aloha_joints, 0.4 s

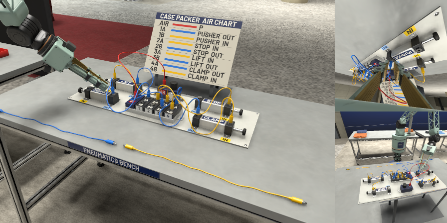R joints -9 51 101 -92 38 141, 971 -61 99, 47 -55 -69, 76 65 1, 21. Torso joints 167. Camera 128 -725 567, 80 34 -49, 41 -91 3
[-0.159, 0.891, 1.770, -1.603, 0.665, 2.464, 0.12, 0.167]

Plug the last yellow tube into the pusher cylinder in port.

[-0.132, 0.756, 1.824, -1.267, 0.546, 2.208, 0.12, 0.168]
